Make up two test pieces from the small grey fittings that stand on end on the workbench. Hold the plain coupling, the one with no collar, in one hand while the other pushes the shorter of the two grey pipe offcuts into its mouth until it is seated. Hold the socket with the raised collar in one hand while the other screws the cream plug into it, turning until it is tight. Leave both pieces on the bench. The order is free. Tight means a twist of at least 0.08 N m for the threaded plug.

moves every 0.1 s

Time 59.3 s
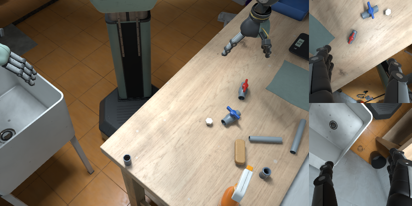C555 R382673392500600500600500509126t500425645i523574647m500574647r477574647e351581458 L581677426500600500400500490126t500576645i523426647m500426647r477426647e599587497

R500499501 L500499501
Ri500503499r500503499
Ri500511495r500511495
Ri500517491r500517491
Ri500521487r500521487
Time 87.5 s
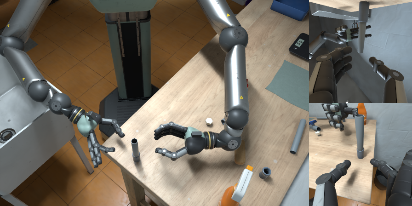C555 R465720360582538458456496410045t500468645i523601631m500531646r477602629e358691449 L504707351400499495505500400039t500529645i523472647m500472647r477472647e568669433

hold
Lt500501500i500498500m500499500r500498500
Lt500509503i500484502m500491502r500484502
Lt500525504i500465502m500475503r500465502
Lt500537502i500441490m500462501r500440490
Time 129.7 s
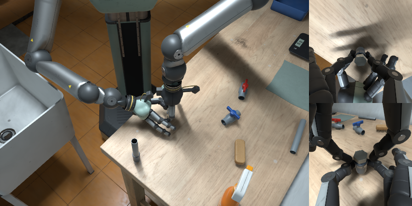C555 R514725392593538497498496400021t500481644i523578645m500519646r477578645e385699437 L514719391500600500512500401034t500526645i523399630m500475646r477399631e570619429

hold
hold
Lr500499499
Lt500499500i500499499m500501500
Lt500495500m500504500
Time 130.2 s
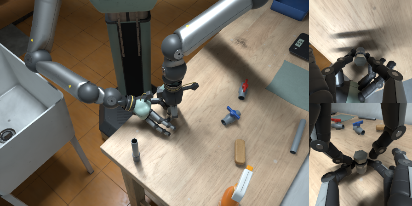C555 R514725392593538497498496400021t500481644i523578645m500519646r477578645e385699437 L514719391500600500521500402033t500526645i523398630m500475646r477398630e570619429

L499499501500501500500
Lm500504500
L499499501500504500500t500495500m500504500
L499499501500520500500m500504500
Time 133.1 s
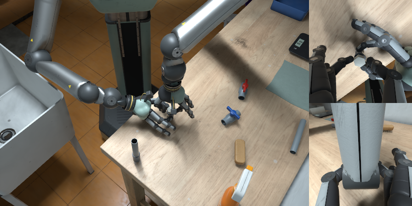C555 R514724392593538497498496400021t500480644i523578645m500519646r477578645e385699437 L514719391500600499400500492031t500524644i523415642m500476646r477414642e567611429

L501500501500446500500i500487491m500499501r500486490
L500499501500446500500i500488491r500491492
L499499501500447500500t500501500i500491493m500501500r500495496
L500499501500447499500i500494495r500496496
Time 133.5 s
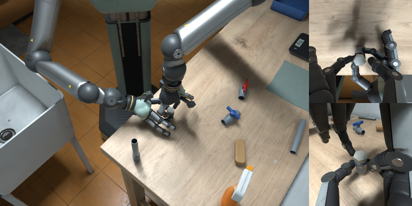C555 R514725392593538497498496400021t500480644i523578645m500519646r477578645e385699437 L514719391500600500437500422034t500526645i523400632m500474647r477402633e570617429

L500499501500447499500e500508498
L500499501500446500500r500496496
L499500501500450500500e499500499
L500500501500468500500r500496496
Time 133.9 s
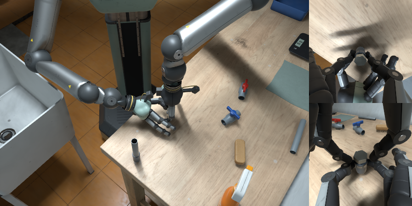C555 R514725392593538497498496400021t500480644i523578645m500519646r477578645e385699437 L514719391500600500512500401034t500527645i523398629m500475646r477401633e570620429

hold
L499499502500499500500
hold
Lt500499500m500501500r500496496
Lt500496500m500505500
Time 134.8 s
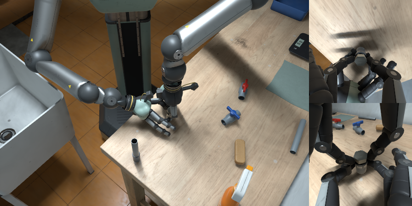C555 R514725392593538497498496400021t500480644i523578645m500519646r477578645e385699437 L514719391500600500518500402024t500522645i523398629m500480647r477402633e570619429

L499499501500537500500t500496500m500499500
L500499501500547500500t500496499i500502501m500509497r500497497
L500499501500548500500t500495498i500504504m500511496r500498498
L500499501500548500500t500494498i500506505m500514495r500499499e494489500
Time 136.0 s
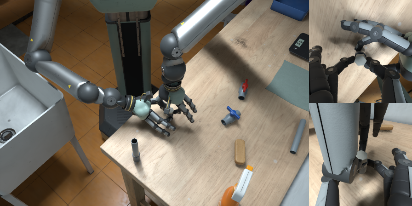C555 R514724392593538497498496400021t500481644i523578645m500520646r477578645e385699437 L514719391501600500406501534020t500520644i523411640m500482646r477412639e565609429

Lt500487495m500523491r500505503
L498499501500501500500t500485494i500504502m500523490r500504503
Li500504502m500524489r500504503
Lt500484494i500504502m500525489r500504502
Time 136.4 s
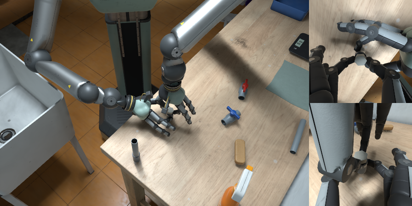C555 R514724392593538497498496400021t500481644i523578645m500519646r477578645e385699437 L514719391501600500407501538019t500520644i523416642m500483646r477416642e565608429

Lt500487495m500520492r500502501
Lt500496499i500499500m500507498r500499499
L499499501500499501500t500501500i500497499m500499500
L499499501500498501500
L499500501500497500500t500501500i500499499
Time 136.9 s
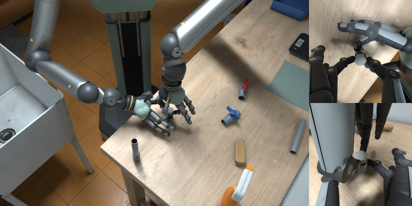C555 R514725392593538497498496400021t500480644i523578645m500519646r477578645e385699437 L514719391500600500407500537023t500521645i523415642m500480646r477416642e565608429

L499500501500493500500t500501500m500500499r500499500
L499499500499486500500t500503500m500498500
L500499501499470500500t500505500i500494496m500495500r500494496
L500500502500454500500i500489493m500494500r500489492
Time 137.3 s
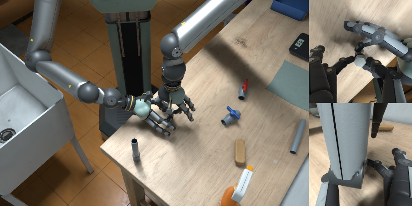C555 R514724392593538497498496400021t500480644i523578645m500519646r477578645e385699437 L514719391500600499401500512028t500524645i523414641m500478646r477414641e566610429

L500500501500447500500i500486491m500495500r500488492
L500499500500446500500t500502500i500489492m500498500r500489492
L500499501500447500500i500493494r500493494e501510498
L500499502500446499500i500497497m500501500r500496497
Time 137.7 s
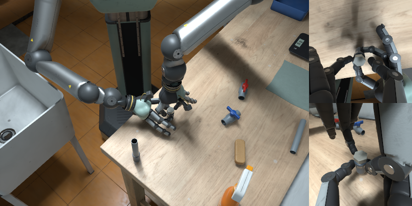C555 R514725392593538497498496400021t500480644i523578645m500519646r477578645e385699437 L514719391500600500423500436035t500527645i523402633m500474646r477401633e569615429

L499499501500447500500r500497498
L500499501500447500500r500496496
L500500501500445500500e502510499
L500500501500450499500r500497497e500502499
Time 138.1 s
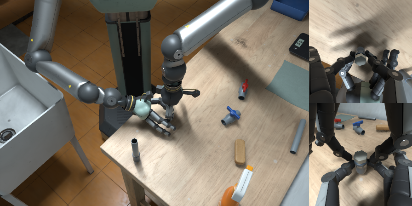C555 R514725392593538497498496400021t500480644i523578645m500519646r477578645e385699437 L514719391500600500493500400034t500527645i523402633m500475646r477401632e570620429

L500499501500468499500
L499499501r500496496
Lr500496496
hold
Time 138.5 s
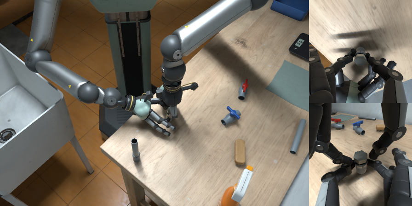C555 R514725392593538497498496400021t500480644i523578645m500519646r477578645e385699437 L514719391501600500521500402034t500527645i523401633m500475646r477400632e570620429

Lt500499500i500496496m500501500r500497497
Lt500496500m500504500
hold
L500499501499497500500t500496500m500504500
Lt500496500m500504500
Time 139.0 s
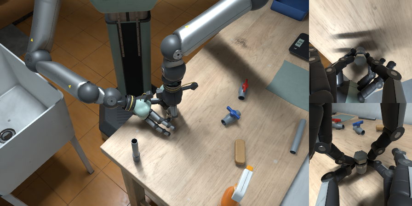C555 R514724392593538497498496400021t500480644i523578645m500519646r477578645e385699437 L514719391501600500523499403026t500523645i523402633m500479646r477401633e570620429

Rt500526488m500459475 L500499502500516500500t500496500m500504500
L500499502501537500500t500501500m500501500
L499500501500546500500t500496499i500497497m500508498r500497498e494490499
L499500501500548500500t500495498i500498498m500509497r500499499
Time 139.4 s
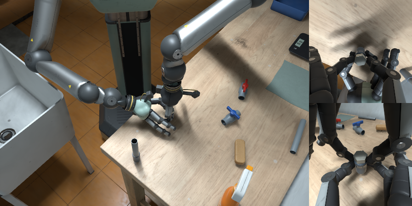C555 R514725392593538497498496400021t500480644i523578645m500519646r477578645e385699437 L514720391501600500469500405023t500522645i523402633m500481646r477400632e569617429

L500499501500550500500t500492498i500499499m500511497r500501500
L500499501500548501500t500492497i500499499m500512496r500502502
L500499501500548501500t500491497i500499499m500513495r500505504e494490500
L500499501500548500500t500491497i500499499m500515495r500506504
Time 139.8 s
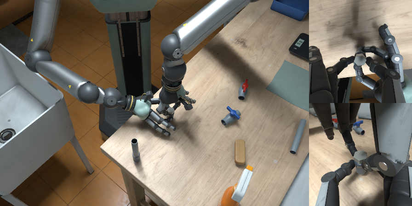C555 R514725392593538497498496400021t500480644i523578645m500519646r477578645e385699437 L514719391500600500413500450021t500520644i523405636m500481646r477403634e568613429

L499499500500550500500t500490497i500499499m500516494r500502502
L499499500500549500500m500517494
L500499500500549501500t500489496i500498499m500519493r500496497
L499499501500545501500t500488496i500498499m500520492r500498498e500500500
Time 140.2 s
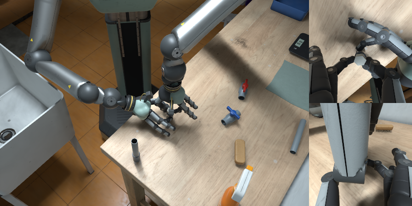C555 R514725392593538497498496400021t500480644i523578645m500519646r477578645e385699437 L514719391500600501402500521020t500520644i523406637m500481646r477406637e565609429

L499499501499529500500t500487496m500521492r500499499
L499499500t500486495i500501500m500522491r500499499
Lm500523490r500498499
Lt500485494m500524490r500499499
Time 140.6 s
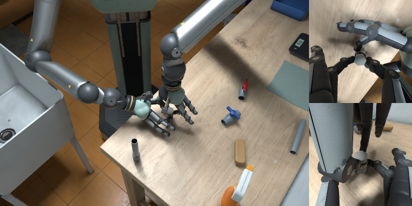C555 R514724392593538497498496400021t500480644i523578645m500519646r477578645e385699437 L514719391501600500407501538020t500520644i523410639m500482646r477408638e565609429

Lt500488496i500498499m500519493r500499499
Lt500496499i500497498m500507498
L499499501500499501500t500501500m500499500r500500501
L499499501500498501500i500499499
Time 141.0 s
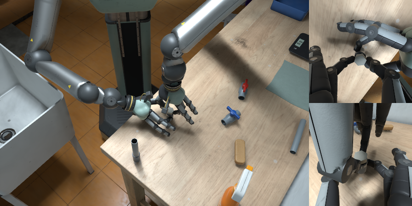C555 R514725392593538497498496400021t500480644i523578645m500519646r477578645e385699437 L514719391500600500407500537023t500521645i523408638m500480646r477407637e566609429

L500500501500497500500t500501500m500499500
L500500501500493500500
L499499501500486500500t500503500i500501501m500498500
L499499501500470500500t500505500i500497498m500495500r500496497
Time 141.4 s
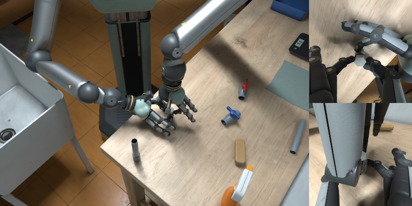C555 R514725392593538497498496400021t500480644i523578645m500519646r477578645e385699437 L514719391500600500402500520027t500523645i523408638m500478646r477409639e566610429

L500500501500454500500i500493495m500494500r500494495
L501500501500447500500m500495500r500495496
L500499501500446500500t500502500m500499500r500496497
L499499501500446499500i500496496r500490491
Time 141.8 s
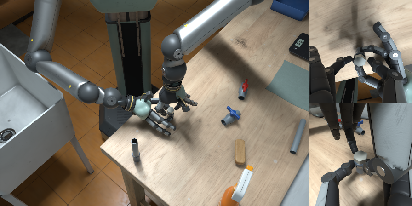C555 R514724392593538497498496400021t500480644i523578645m500519646r477578645e385699437 L514720391500600500417500445035t500526645i523403634m500473646r477406637e569615429

L499499501500446499500r500490492e501509498
L499499501499446500500i500496496r500493494
L500499501499447500500i500497498
L501499501500446500500r500497497e501507499
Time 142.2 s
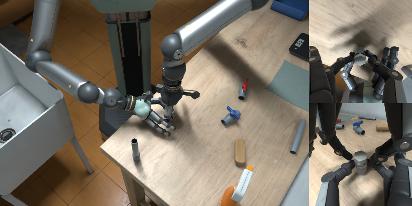C555 R514725392593538497498496400021t500480644i523578645m500519646r477578645e385699437 L514719391500600499483499401034t500526645i523402634m500474646r477400631e571620429

L500500501500451500500t500501500i500496497e495497498
L500500501500468500500i500496496r500497497
hold
Li500497497
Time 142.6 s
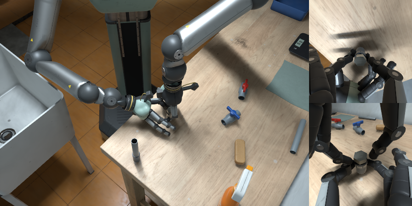C555 R514725392593538497498496400021t500480644i523578645m500519646r477578645e385699437 L514720391500600500521500402035t500527645i523401632m500475646r477400631e571619429

L499499501500500500500i500498498
hold
Lt500499500i500496497m500501500r500498498
L499499501500501500500t500495500m500504500
hold
L500500501500497500500t500495500m500504500
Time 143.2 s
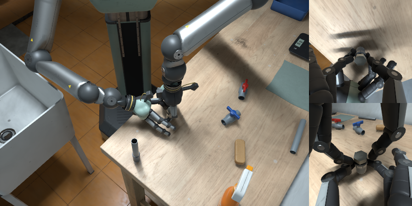C555 R514724392593538497498496400021t500480644i523578645m500519646r477578645e385699437 L514719391500600500520500402029t500524645i523398630m500477646r477400632e570619429

L500500501500492500500t500495500m500504500r500497497
L500499501500490500500t500496500m500504500
Lt500496499m500507498
L500499501500516499500t500496498i500503502m500507497r500498498
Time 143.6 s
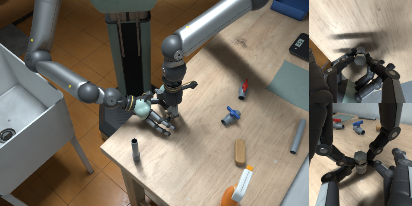C555 R514725392593538497498496400021t500480644i523578645m500519646r477578645e385699437 L514719391500600500531500405023t500521645i523397629m500480646r477401632e571620429

L500499501500539500500t500494498i500504503m500509497r500499499
L499499501500549500500i500505504m500508498r500499499e496489500
L499499502499550500500t500494498i500504503m500509498r500499499
L499499501500550500500t500493498i500504503m500510497r500499499
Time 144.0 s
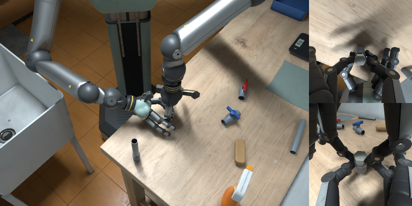C555 R514724392593538497498496400021t500480644i523578645m500519646r477578645e385699437 L514719391500600500467500406021t500520644i523402633m500481646r477403634e569616429

L500499501500551500500t500492498i500504503m500512497r500499499e495490500
L500499500500551501500t500492497m500513496r500499499
L500499501500551500500t500491497i500503503m500515495r500499499
L500499501500550500500i500503503m500516494r500499499e491489499
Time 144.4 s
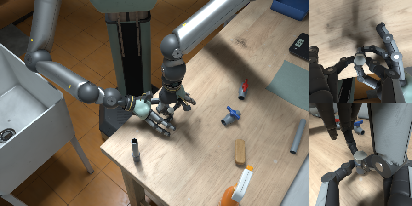C555 R514725392593538497498496400021t500480644i523578645m500519646r477578645e385699437 L514719391501600500410501457020t500519644i523406636m500481646r477405636e567612429

L499500501500550501500t500490496i500504503m500517493r500499499
L499499501500551501500t500489496i500501500m500518493r500499499e497496500
L499499501500548500500t500488496i500499499m500519493r500499499e499501499
L499499500499529500500t500487495i500502501m500520492r500499499
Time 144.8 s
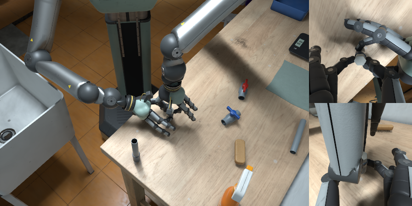C555 R514725392593538497498496400021t500480644i523578645m500519646r477578645e385699437 L514720391501600500404501529020t500519644i523408638m500482646r477409638e565609429

L499499500499510500500i500505503m500521492
Lt500486495m500523491r500498499
L499499501500500501500t500485494i500505503m500524490
Lt500484493i500505503m500525489r500499499
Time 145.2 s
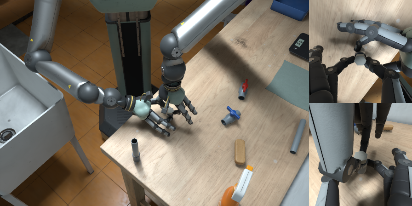C555 R514725392593538497498496400021t500480644i523578645m500519646r477578645e385699437 L514720391501600500407501538019t500519644i523413640m500482646r477409639e565609429

Lt500483493i500505503
Lt500487495m500520492
L499499500500499500500t500496499i500499499m500507498
Lt500501500i500497498m500500501r500499500
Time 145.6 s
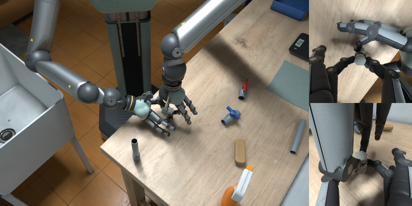C555 R514725392593538497498496400021t500480644i523578645m500519646r477578645e385699437 L514720391500600500407500537020t500519644i523417643m500482646r477409639e565609429

L499499501500498500500m500499500
L499499501500497500500t500501500
L499500501500493500500m500499499
L499500501500486500500t500503500m500498500
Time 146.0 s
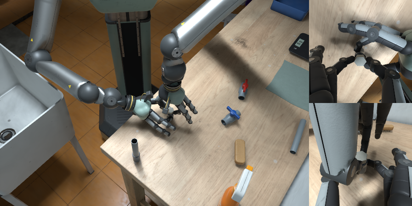C555 R514725392593538497498496400021t500480644i523578645m500519646r477578645e385699437 L514719391500600500405501532024t500521645i523414641m500479646r477409638e565609429

L500500501500474500500t500506500i500494497m500495500r500496497
L500499501500463500500i500489493m500494500r500493494
L500499501500458500500i500488491r500492494
L500499501499456500500i500491493m500499500r500493494
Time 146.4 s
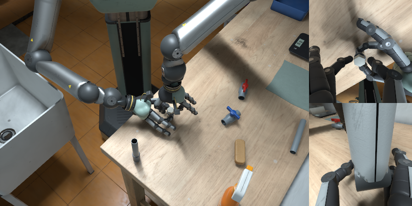C555 R514724392593538497498496400021t500480644i523578645m500519646r477578645e385699437 L514719391500600500402500482034t500526645i523405636m500474646r477403634e567613429

L500500502500456500500i500493494r500495496
L499499501500460500500r500497497e500507498
L500499501500475499500i500497498r500498498
hold
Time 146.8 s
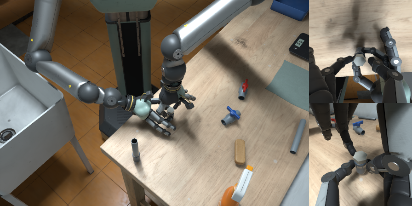C555 R514724392593538497498496400021t500480644i523578645m500519646r477578645e385699437 L514719391500600500425500434035t500527645i523398630m500474646r477400631e569616429

L499500501500499500500
hold
L500499501t500498500
Lt500495500m500504500
L500499502500501500500t500492500m500508500
